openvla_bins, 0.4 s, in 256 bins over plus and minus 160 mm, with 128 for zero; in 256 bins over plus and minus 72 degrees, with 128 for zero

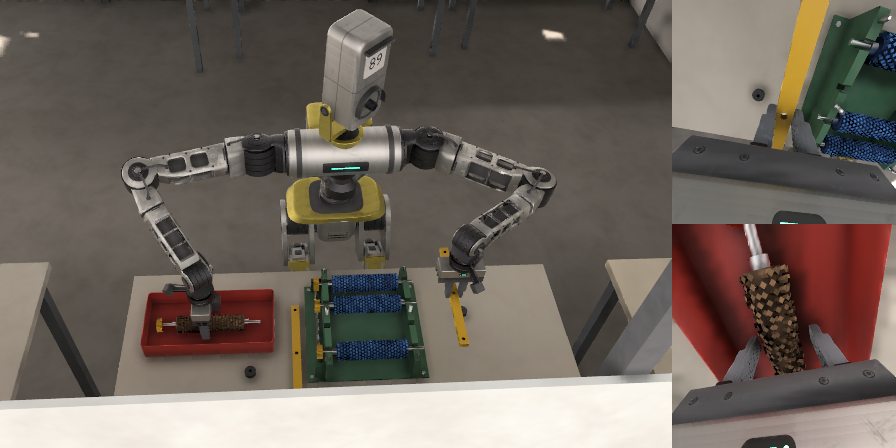R -346 265 1776, -3 66 75, -6 -75 66, 66. L 301 175 1698, -3 66 75, -100 3 -7, 21. Base. Camera 2346, 3 -66 -75

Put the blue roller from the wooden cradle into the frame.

129 103 93 127 128 128 153 128 128 128 128 128 128 0 128 128 128
